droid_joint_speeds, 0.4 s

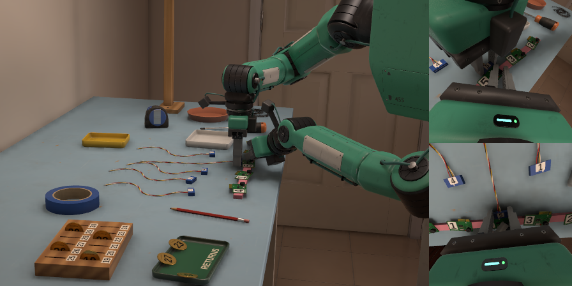R joints -48 53 32 138 -122 94 71, 259 -450 838, 0 1 -100, -74 -67 -1, 31. L joints 47 -17 -97 86 -133 34 1, 230 -425 847, -19 -84 -50, -97 23 -1, 10. Torso joints 641. Camera 1430 676 1338, -67 -69 -27, -72 69 3

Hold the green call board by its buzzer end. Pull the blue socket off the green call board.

[0.04, 0.04, 0.00, -0.08, 0.04, -0.01, -0.04, 0.80, 0.00, 0.00, 0.00, 0.00, 0.00, 0.00, 0.00, 1.00, 0.000]
